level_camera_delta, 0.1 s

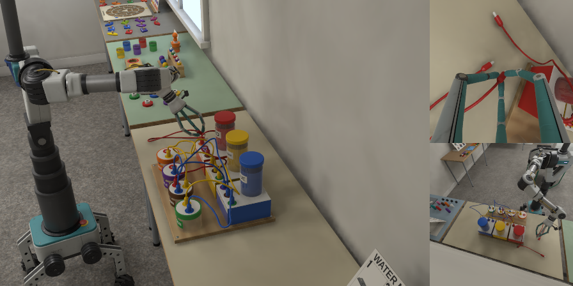R -107 1163 1915, 58 81 -10, 26 -29 -92, 14, tips 0 -12 197, 14 7 198, -11 6 197. Base. Camera 1224, -2 54 84, 100 3 0

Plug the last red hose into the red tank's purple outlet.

R509430500505502500486t500512496i480490492m519490492 B500500500
